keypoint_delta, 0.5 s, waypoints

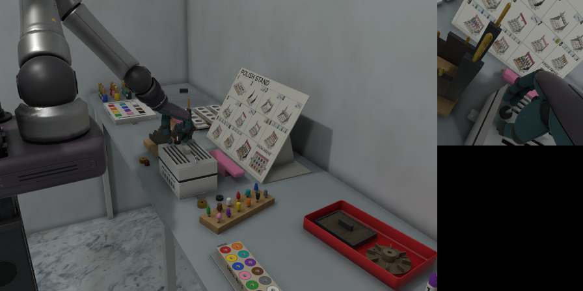R -126 483 1152, 1 100 1, 90 -1 43, 31, tips 15 23 124, 24 69 126, 6 70 125, -10 41 66, -22 39 59. Base. Camera 599, 0 40 92, 100 -1 0

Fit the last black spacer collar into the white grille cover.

R522446472504501499494501500t500501500i500500500m500501500r500500500l501500500 B500500500
